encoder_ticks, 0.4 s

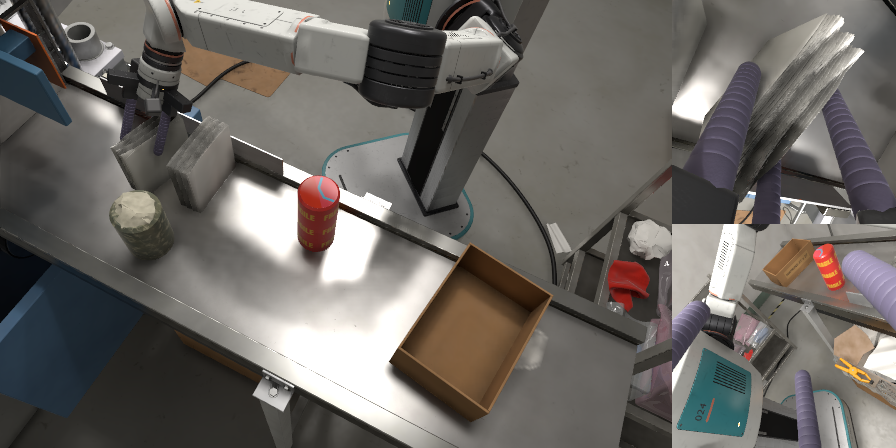R joints 146 61 58 113 25 -65 113, 450 -58 1308, -14 96 -24, 95 20 25, 116. L joints 127 30 55 91 -63 -87 -8, 734 193 1038, 43 25 -87, 90 -5 43, 55. Torso joints 679. Camera 635 855 1803, -21 -44 -87, -95 32 7
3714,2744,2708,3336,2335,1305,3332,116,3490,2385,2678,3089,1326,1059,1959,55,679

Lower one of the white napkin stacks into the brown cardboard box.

3715,2744,2709,3336,2336,1305,3333,116,3530,2381,2701,3047,1393,1002,1925,49,679
